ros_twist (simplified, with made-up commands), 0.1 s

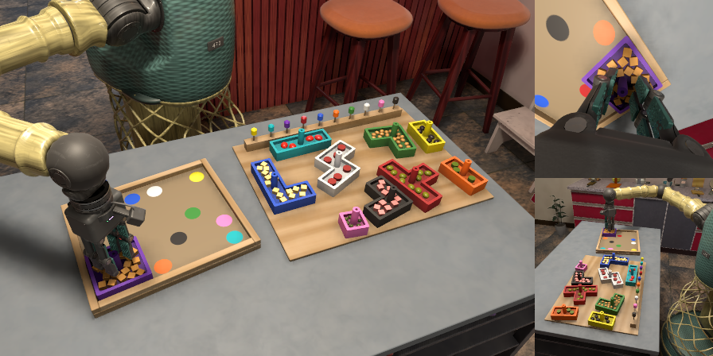R 584 -603 72, 0 0 -100, 27 -96 0, 32. Base. Camera 1127 -778 748, -49 53 -69, 73 69 2

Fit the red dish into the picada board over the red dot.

twist: {linear: {x: 0.004, y: 0.011, z: 0.121}, angular: {x: 0.00, y: 0.00, z: 0.00}}
gripper: {position: 0.032}
cmd_vel: {linear: {x: 0.000, y: 0.000}, angular: {z: 0.00}}
